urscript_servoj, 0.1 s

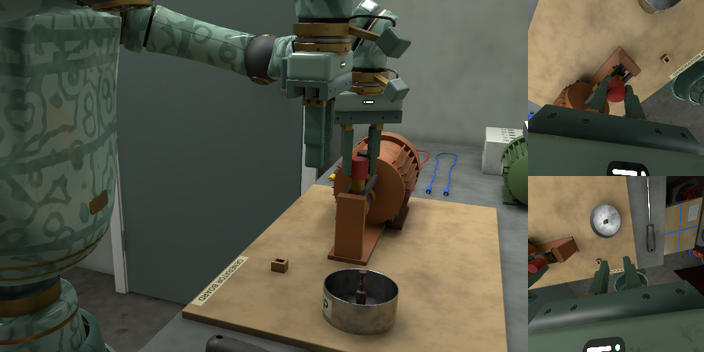R joints 108 29 -93 98 -118 109 -132, 493 -106 230, 1 0 -100, -25 -97 -1, 26. L joints 81 17 -65 79 117 -132 -151, 554 92 161, 0 0 -100, -97 -26 0, 29. Torso joints 295. Base. Camera 507 -704 383, -13 95 -29, 99 14 1
servoj([1.8785, 0.4997, -1.6261, 1.7072, -2.0530, 1.9010, -2.2954]) # right
rq_move(196) # right
servoj([1.4069, 0.2976, -1.1397, 1.3802, 2.0343, -2.3026, -2.6387]) # left
rq_move(188) # left
set_torso([0.295])
set_base([0.000, 0.000, 0.0000])

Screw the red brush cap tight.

servoj([1.8775, 0.4991, -1.6265, 1.7063, -2.0534, 1.9003, -2.2954]) # right
servoj([1.3744, 0.2767, -1.0767, 1.3650, 2.0363, -2.3664, -2.9776]) # left
rq_move(255) # left
set_base([0.000, 0.000, -0.0001])
